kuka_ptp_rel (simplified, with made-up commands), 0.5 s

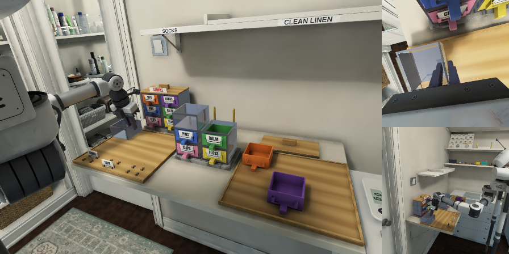R joints -76 85 84 95 99 82 161, 771 258 61, 27 0 -96, 0 -100 0, 14. Torso joints 654. Base. Camera 89 -408 456, 80 43 -42, 45 -89 -8

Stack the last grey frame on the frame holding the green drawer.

PTP_REL {A1 0.02, A2 0.23, A3 -0.21, A4 0.17, A5 -0.21, A6 0.21, A7 -0.18}
GRIP(0.3)
